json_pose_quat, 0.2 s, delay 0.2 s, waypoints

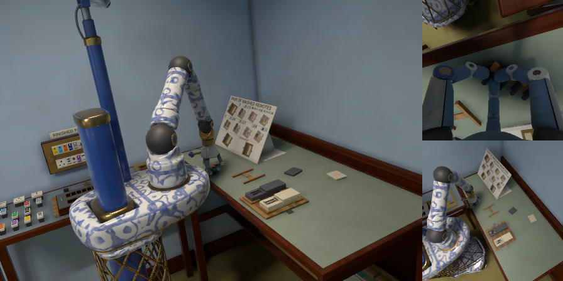R 393 243 10, 0 1 -100, 80 60 0, 7, tips 0 -15 133, 8 7 131, -7 7 131. Base. Camera -424 -1153 760, 48 81 -34, 83 -55 -13
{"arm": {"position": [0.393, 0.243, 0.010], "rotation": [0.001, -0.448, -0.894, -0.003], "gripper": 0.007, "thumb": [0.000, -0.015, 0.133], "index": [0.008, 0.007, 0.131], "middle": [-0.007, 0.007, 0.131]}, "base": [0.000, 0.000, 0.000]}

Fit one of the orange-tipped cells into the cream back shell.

{"arm": {"position": [0.393, 0.243, 0.024], "rotation": [-0.001, -0.450, -0.893, 0.002], "gripper": 0.000, "thumb": [0.000, -0.009, 0.129], "index": [0.006, 0.003, 0.128], "middle": [-0.006, 0.003, 0.128]}}
